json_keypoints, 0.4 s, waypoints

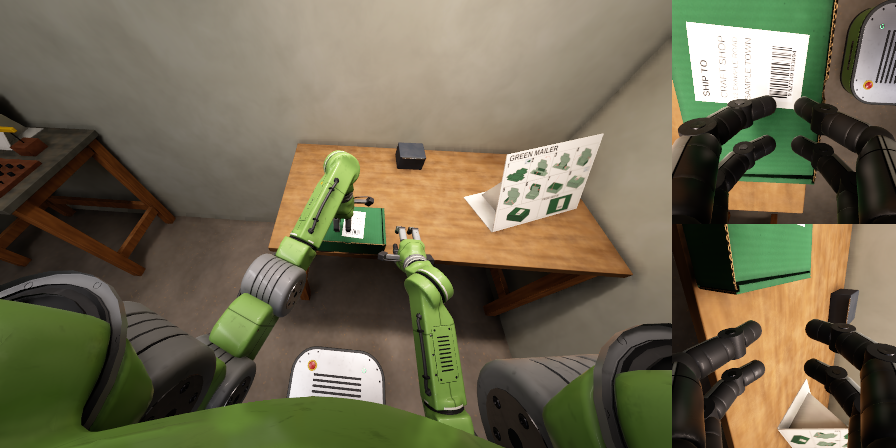R 477 -171 150, 81 1 -59, 59 1 81, 33, tips 19 -25 146, 18 25 147, -18 25 147, -18 -25 147. L 536 18 130, 4 -5 -100, -100 -1 -4, 13, tips 18 15 146, 18 -14 147, -18 -14 146, -18 14 147. Base. Camera 104 5 764, 56 5 -83, 9 -100 0
{"right": {"points": [380.1, -171.3, 220.6, 461.6, -170.8, 128.6, 492.9, -170.5, 171.8], "thumb": [18.7, -24.6, 146.2], "index": [18.4, 24.9, 146.7], "middle": [-18.4, 24.7, 146.7], "ring": [-18.4, -24.9, 146.5]}, "left": {"points": [532.0, 23.6, 250.2, 519.8, 17.8, 129.8, 552.8, 18.0, 131.0], "thumb": [18.3, 14.9, 146.0], "index": [18.4, -14.1, 146.8], "middle": [-18.4, -14.3, 146.2], "ring": [-18.4, 14.4, 146.6]}, "base": [0.0, 0.0, 0.000]}

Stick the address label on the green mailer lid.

{"right": {"points": [379.8, -170.9, 220.1, 461.7, -170.1, 128.5, 492.7, -170.1, 171.5], "thumb": [18.7, -23.7, 146.2], "index": [18.4, 25.0, 146.6], "middle": [-18.4, 24.8, 146.7], "ring": [-18.4, -24.3, 146.4]}, "left": {"points": [528.1, 110.4, 269.3, 517.4, 98.3, 148.4, 561.0, 98.7, 152.4], "thumb": [18.3, 19.8, 146.0], "index": [18.4, -19.4, 146.5], "middle": [-18.4, -20.1, 146.1], "ring": [-18.4, 20.2, 146.4]}, "base": [-0.6, 0.1, 0.000]}
